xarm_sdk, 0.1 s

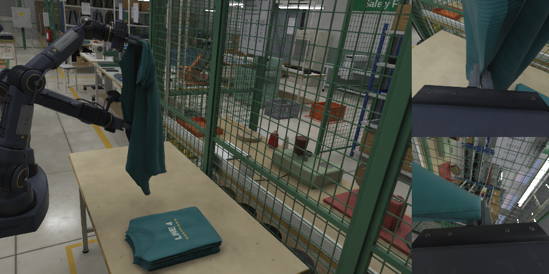R 587 -44 792, 97 -17 -19, 23 29 93, 3. L 529 -26 417, 78 42 -46, 48 -88 0, 3. Base. Camera 230 -1379 904, 43 83 -35, 90 -43 8
right.set_servo_cartesian([587.3, -44.4, 791.9, 101.5, 18.7, 83.7])
right.set_gripper_position(21)
left.set_servo_cartesian([529.0, -26.2, 417.2, 179.8, -62.7, 28.7])
left.set_gripper_position(20)
base.move(0.0, 0.0, 0.0)

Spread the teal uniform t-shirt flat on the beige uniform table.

right.set_servo_cartesian([586.1, -48.0, 792.2, 102.0, 18.4, 84.4])
right.set_gripper_position(14)
left.set_servo_cartesian([528.2, -20.7, 419.3, 182.9, -63.0, 24.9])
left.set_gripper_position(15)
